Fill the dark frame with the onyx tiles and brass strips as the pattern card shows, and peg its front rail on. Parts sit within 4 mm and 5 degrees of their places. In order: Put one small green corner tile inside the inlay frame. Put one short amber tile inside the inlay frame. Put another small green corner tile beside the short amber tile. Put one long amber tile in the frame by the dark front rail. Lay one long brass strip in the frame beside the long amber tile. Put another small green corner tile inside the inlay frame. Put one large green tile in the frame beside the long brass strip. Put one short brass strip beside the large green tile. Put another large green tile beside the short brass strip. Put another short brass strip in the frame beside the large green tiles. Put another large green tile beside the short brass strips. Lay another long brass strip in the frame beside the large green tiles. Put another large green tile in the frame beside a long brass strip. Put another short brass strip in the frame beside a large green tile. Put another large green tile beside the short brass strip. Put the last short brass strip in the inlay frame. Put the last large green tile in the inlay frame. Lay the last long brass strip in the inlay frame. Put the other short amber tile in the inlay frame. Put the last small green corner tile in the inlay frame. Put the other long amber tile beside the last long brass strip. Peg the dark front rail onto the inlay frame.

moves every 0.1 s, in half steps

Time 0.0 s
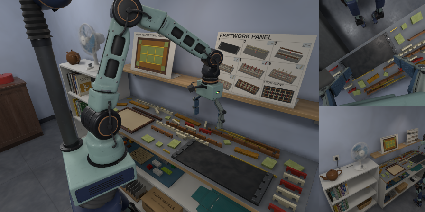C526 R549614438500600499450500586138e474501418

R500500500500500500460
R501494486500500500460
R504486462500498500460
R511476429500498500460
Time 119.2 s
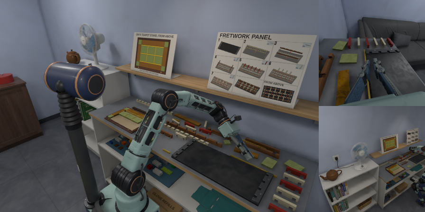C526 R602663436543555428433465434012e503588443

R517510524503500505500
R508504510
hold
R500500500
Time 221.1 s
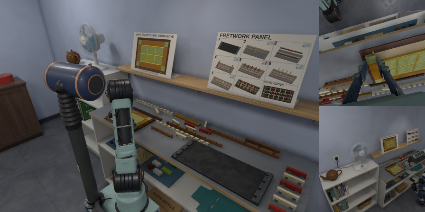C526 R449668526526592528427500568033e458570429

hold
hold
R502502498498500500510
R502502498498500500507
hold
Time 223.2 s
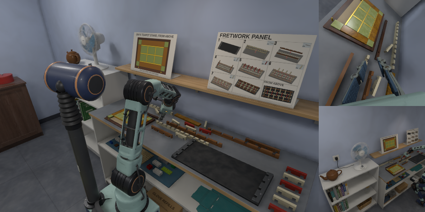C526 R500657536471575559519444581040e478569422

R588500519508528557500
R588502519506526559500
R588508519502524558500e595548534
R586508520500522557500
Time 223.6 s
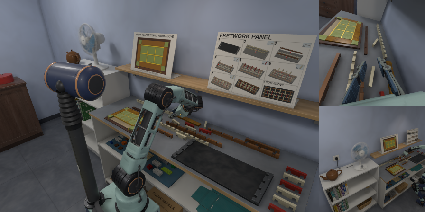C526 R517658540457559568552455573040e497577430

R589510525494518556500
R590512527489514553500
R588518529482512545500
R574522528481508533500
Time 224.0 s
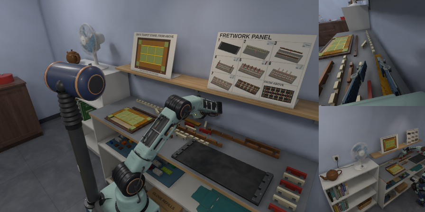C526 R539661545443545569573490567040e516595439

R554524524482506519500
R534518515486504509500
R517508508
R504504503
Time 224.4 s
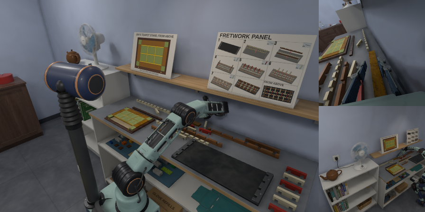C526 R546664548441546566575501566040e523607445

hold
hold
R499514506
R498530512500498500500
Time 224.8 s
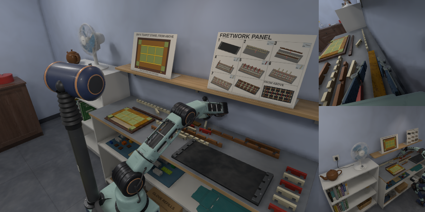C526 R545666549441546566575500566040e523607445

R496534509
R498528502
R500518500
R502512500
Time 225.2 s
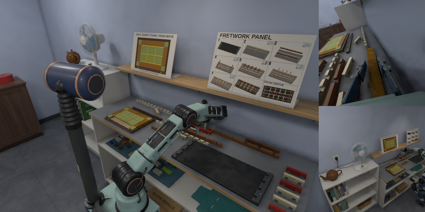C526 R545672550441546566574500567040e524611447

hold
R500502500
R500502500500500500482
hold
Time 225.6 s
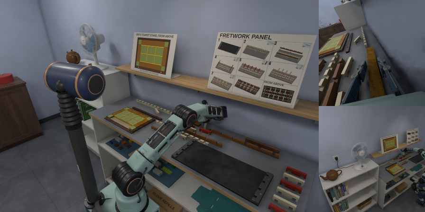C526 R545672550441546566574500567035e524611447

hold
hold
hold
hold
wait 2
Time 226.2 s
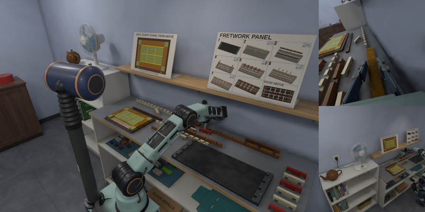C526 R545672550441546566574500567033e524611447

R500486500
R500470500
R500460500
R495458497
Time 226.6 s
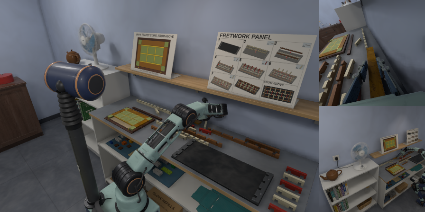C526 R545667550441547566574500567033e523609446

R471460492505502503500
R440458485511504506500
R408466481509502506500
R387474482504500503500
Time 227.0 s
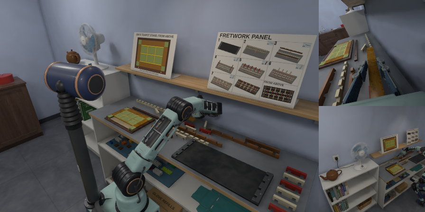C526 R533659547441541570576499565033e517596440

R376486488500498502500
R369496491498494500500
R375502494
R376502494498494500500
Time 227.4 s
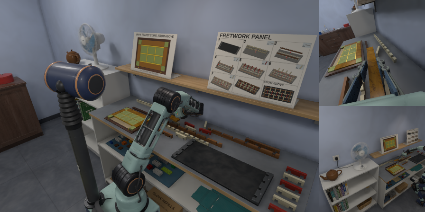C526 R505658546440541569575499566033e503583435

R375502494496494499500
R373502494496494497500
R373502494496496497500
R373502494496496499500
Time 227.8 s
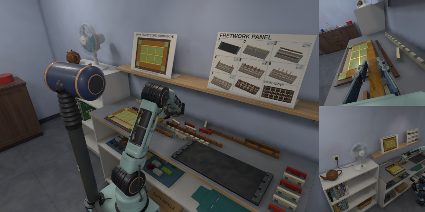C526 R477658545439543566573499568033e492576432

R373502492496494499500
R373502494496494497500
R375502494
R379506493498496498500
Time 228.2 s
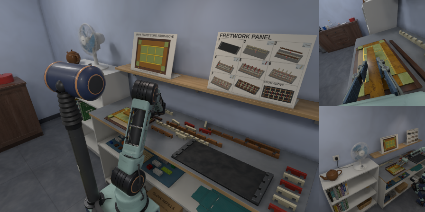C526 R449659544437546563571500571033e482572430

R387512493496496497500
R407514495495498495500
R431514496497498495500
R454508496498498498500
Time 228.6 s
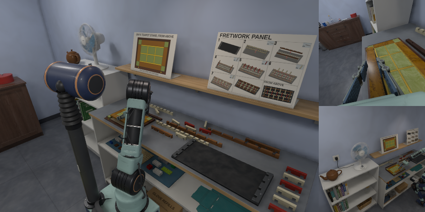C526 R429662543438550560569500572033e476572432

R480504498
hold
hold
hold
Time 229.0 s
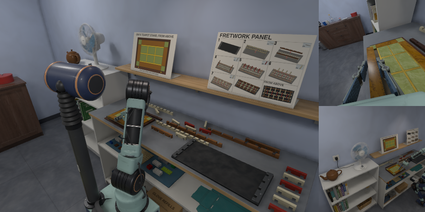C526 R425663543437550560569500572033e476572432

R502510500
R502520498
R500518498
R500510500
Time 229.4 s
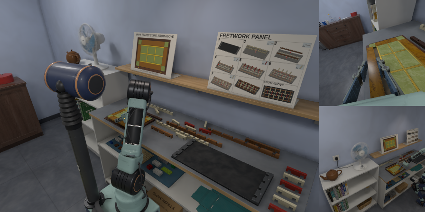C526 R425666543437550560569500572033e477573434

R497506504498500500500
R495502505
R498502502502500502500
R500504498504500503500
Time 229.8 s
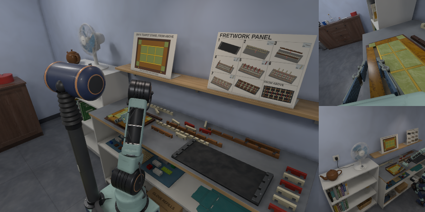C526 R424667544437550560569500572033e477574435

R502506498504500503500
R500506498503500505500
R500508498
R502508498502500502500
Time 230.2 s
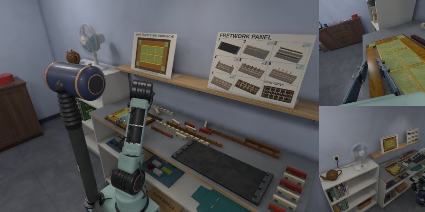C526 R425669543436547561569501572033e479575437

hold
hold
R500502500500500498510
R500502500500500500507
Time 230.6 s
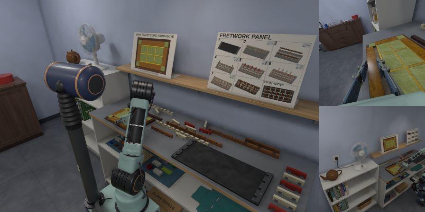C526 R425669543436546561569500572036e479575437

hold
hold
R500500500500500498500
R498498498510498490500
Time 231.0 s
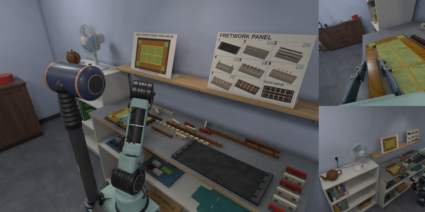C526 R425669543436546561569499572040e479575437

R497496495521498480500
R495496493525500477500
R497498493523500478500
R505498503515500487500
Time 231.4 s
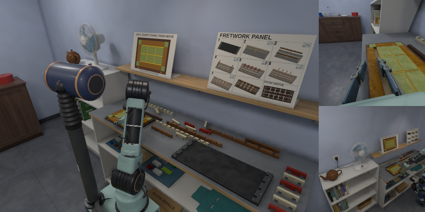C526 R424669542443545569566476571040e475573434

R512500513505500495500
R515500515
R515500515
R512500513
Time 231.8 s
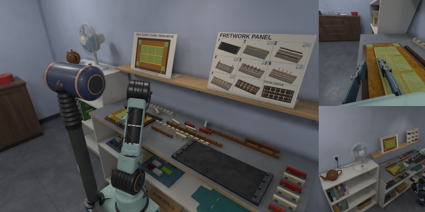C526 R427669545444545569566474571040e476573435

R507500508
R504500503
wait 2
R500500500
R497496495
